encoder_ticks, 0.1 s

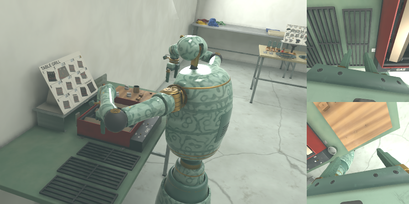R joints 125 81 -106 119 138 -119 78, 390 -395 240, 1 0 -100, -1 -100 0, 110. L joints 86 80 -80 129 122 -109 83, 363 346 158, -1 0 -100, -1 -100 0, 37. Torso joints 306. Base. Camera -450 1334 925, 44 -79 -42, -85 -52 10
3466,2972,839,3401,3616,700,2935,110,3021,2961,1136,3519,3433,811,2993,37,306,0,0,2048

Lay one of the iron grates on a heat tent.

3466,2972,839,3402,3616,700,2936,110,3021,2961,1136,3519,3434,810,2993,37,306,2,-38,2115
